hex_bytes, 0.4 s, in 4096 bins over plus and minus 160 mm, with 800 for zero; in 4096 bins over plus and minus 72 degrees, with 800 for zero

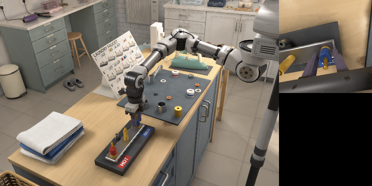R -52 759 943, 0 100 0, 47 0 88, 37. Base. Camera 838, -3 54 84, 100 5 0

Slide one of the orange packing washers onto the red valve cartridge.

7F788754E800800800A9F800800800
